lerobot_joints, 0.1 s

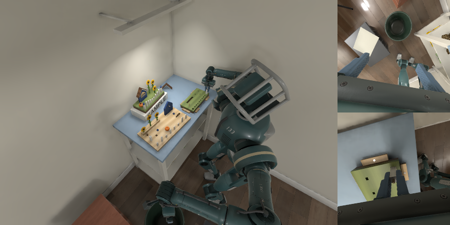R joints 97 145 -100 112 -97 86 -80, 51 -597 75, 1 0 -100, -74 67 -1, 13. L joints -38 129 38 96 119 -81 28, 459 342 239, 0 0 -100, 0 -100 0, 110. Torso joints 409. Base. Camera 427 508 1060, 0 -66 -75, -100 7 -6
{"right_j1.pos": 96.6, "right_j2.pos": 145.4, "right_j3.pos": -99.8, "right_j4.pos": 112.4, "right_j5.pos": -97.3, "right_j6.pos": 86.2, "right_j7.pos": -80.4, "right_grip.pos": 12, "left_j1.pos": -37.9, "left_j2.pos": 128.7, "left_j3.pos": 37.7, "left_j4.pos": 95.7, "left_j5.pos": 119.1, "left_j6.pos": -80.9, "left_j7.pos": 27.7, "left_grip.pos": 100, "t1.pos": 409.1, "forward.pos": 0.0, "left.pos": 0.0, "turn_left.pos": 0.0}

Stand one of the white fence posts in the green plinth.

{"right_j1.pos": 96.6, "right_j2.pos": 145.4, "right_j3.pos": -100.0, "right_j4.pos": 112.3, "right_j5.pos": -97.1, "right_j6.pos": 86.1, "right_j7.pos": -80.6, "right_grip.pos": 0, "left_j1.pos": -37.8, "left_j2.pos": 128.8, "left_j3.pos": 37.8, "left_j4.pos": 95.7, "left_j5.pos": 119.1, "left_j6.pos": -81.0, "left_j7.pos": 27.8, "left_grip.pos": 100, "t1.pos": 408.6, "forward.pos": -0.2, "left.pos": -0.1, "turn_left.pos": 0.0}
